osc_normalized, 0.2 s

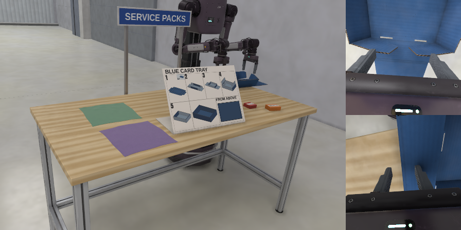R 367 -95 95, 1 1 -100, 9 100 1, 46. L 396 190 102, 0 0 -100, -100 10 0, 110. Base. Camera 1780 -1538 533, -75 55 -37, 57 82 7

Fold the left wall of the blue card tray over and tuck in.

[0.000, 0.000, 0.000, 0.000, 0.000, 0.000, 0.17, 0.001, 0.001, -0.027, 0.000, 0.000, 0.000, -0.89, 0.000, 0.000, 0.000]
